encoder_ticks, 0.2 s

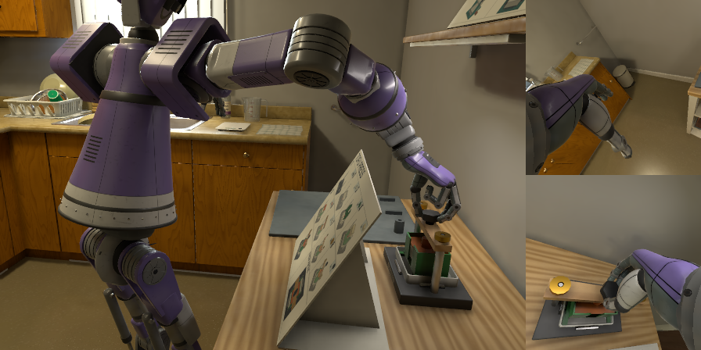R joints 55 106 -73 105 54 -63 102, 264 -629 1024, 1 1 -100, 14 -99 -1, 30, tips 15 25 125, 25 70 126, 7 70 125, -10 42 56. L joints 51 44 -23 121 42 -101 37, 463 227 1122, 0 0 -100, -100 0 0, 96, tips 15 12 123, 21 -106 124, 4 -106 125, -13 -107 122. Torso joints 529. Base. Camera -619 -858 1356, 75 59 -29, 62 -79 2
2679,3258,1221,3247,2658,1336,3205,30,15,25,125,25,70,126,7,70,125,-10,42,56,2629,2547,1786,3422,2531,899,2475,96,15,12,123,21,-106,124,4,-106,125,-13,-107,122,529,0,0,2048

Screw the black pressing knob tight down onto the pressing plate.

2683,3214,1250,3216,2685,1219,3294,14,20,58,113,22,52,121,6,56,120,-10,42,57,2630,2546,1785,3422,2531,898,2475,96,15,12,123,21,-106,124,4,-106,125,-13,-107,122,529,0,0,2048
